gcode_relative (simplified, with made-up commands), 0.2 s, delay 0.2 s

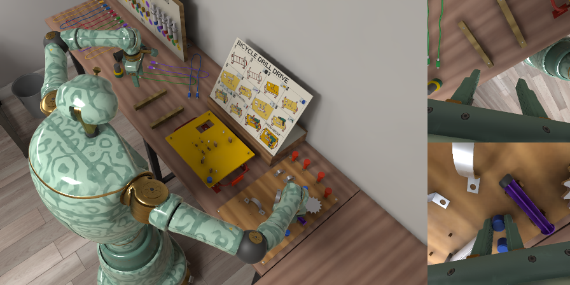R 444 -497 18, 0 0 -100, 81 -59 0, 20. L 405 302 227, 0 0 -100, -78 -63 0, 60. Base. Camera -129 -698 1349, 39 40 -83, 72 -70 0

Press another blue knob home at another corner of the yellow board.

T1 G91 G1 X1.3 Y3.8 Z20.3 A0.0 B0.0 C0.0 S0.0
